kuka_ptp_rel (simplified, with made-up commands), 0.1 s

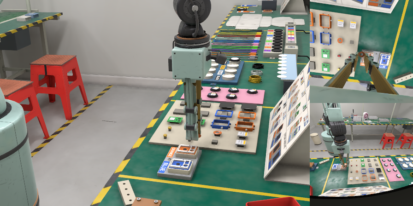R joints 69 34 130 1 15 21, 238 -540 873, 1 -1 -100, -100 1 -1, 24. Torso joints 113. Camera -788 -753 1371, 89 28 -37, 28 -96 -4

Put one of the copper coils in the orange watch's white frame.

PTP_REL {A1 0.51, A2 -0.05, A3 1.10, A4 0.00, A5 -1.05, A6 -0.51}
GRIP(22.5)
